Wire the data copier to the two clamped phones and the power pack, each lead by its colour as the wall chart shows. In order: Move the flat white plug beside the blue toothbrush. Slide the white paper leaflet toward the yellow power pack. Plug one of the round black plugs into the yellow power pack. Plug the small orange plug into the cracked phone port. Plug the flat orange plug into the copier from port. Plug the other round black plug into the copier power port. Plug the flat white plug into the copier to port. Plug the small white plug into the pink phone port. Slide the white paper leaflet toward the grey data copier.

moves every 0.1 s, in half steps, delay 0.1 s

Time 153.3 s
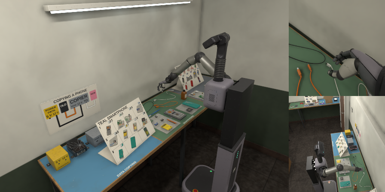C526 R530692676474595483427492568026t513520604i520559605m505559605r491534555e611606642

R492454535524504514500e540504529
R499448542524506512500e549506535
R510448548525510506500e555510538
R522448552527512498500e559512536
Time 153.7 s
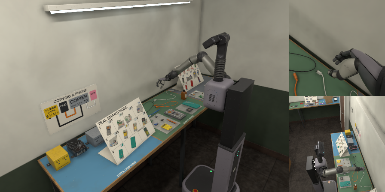C526 R529683684466594498431477568026t513520604i520559605m505559605r491534555e619607647

R534450552524514492500e561514535
R547452548519512483500e565514533
R557452544514510476500e566516531
R566446542509512469500e562518527
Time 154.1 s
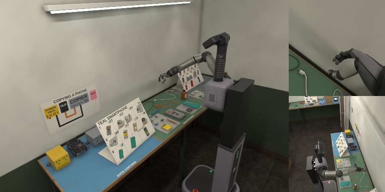C526 R537675694474596512434473571026t513520604i520559605m505559605r491534555e630609653

R568432540504516464500e551520521
R570422532495516459500e536518516
R572420518485512457500e526516513
R577426501475504457500e522516512
